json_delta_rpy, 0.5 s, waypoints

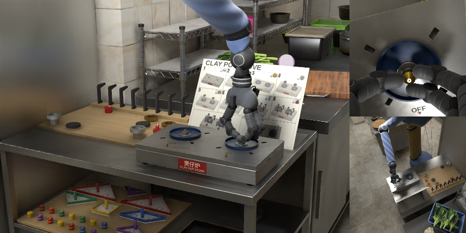R 312 -1051 871, -1 0 -100, -71 -71 0, 7, tips 0 -17 158, 15 16 160, -15 8 159. Base. Camera -1323 -909 1450, 96 4 -29, 4 -100 -2

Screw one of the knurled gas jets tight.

{"arm": {"position": {"x": 2.6, "y": -1.6, "z": 0.1}, "rotation": {"roll": -0.1, "pitch": 0.1, "yaw": -51.3}, "grip": 0.00, "thumb": {"thumb_x": 0.0, "thumb_y": 6.8, "thumb_z": -3.0}, "index": {"index_x": 0.0, "index_y": -7.0, "index_z": -3.0}, "middle": {"middle_x": 0.0, "middle_y": -4.0, "middle_z": -1.8}}, "base": {"forward": 0.0, "left": -0.1, "turn_left": 0.0}}
